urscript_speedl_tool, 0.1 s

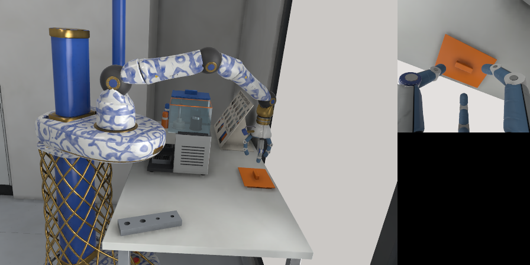R 302 510 1261, -2 100 -1, 5 1 100, 77, tips 0 -47 147, 40 23 147, -40 24 146. Base. Camera 1349, 3 32 95, 100 -9 0

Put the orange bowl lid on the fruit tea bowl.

speedl(in_tool([-0.048, -0.034, 0.067, -0.03, -0.03, -0.16]), a=5)
rq_move(116)
set_thumb([0.000, 0.000, 0.000])
set_index([0.000, 0.000, 0.000])
set_middle([0.000, 0.000, 0.000])
set_base([0.000, 0.000, 0.00])
